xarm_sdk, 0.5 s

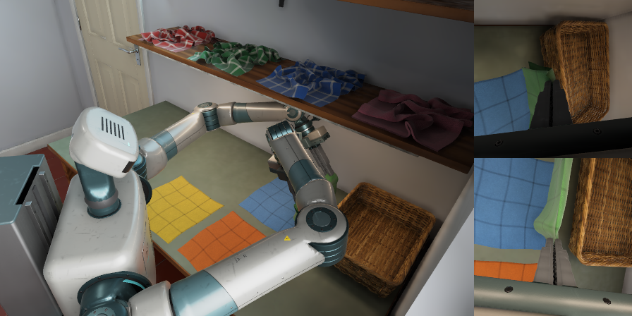R 598 166 937, 34 -6 -94, 55 -80 25, 2. L 761 283 935, 42 -53 -73, 42 -60 68, 2. Base. Camera 208 -545 1647, 20 79 -58, 98 -21 4
right.set_servo_cartesian([597.5, 165.6, 937.4, 165.2, -13.6, 38.4])
right.set_gripper_position(13)
left.set_servo_cartesian([760.5, 283.1, 935.3, 137.2, -1.6, 36.7])
left.set_gripper_position(13)
base.move(0.0, 0.0, 0.0)

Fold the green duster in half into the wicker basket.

right.set_servo_cartesian([654.1, 105.0, 938.1, 155.4, -13.0, 40.7])
right.set_gripper_position(0)
left.set_servo_cartesian([817.2, 223.1, 936.7, 136.5, -3.2, 38.2])
left.set_gripper_position(0)
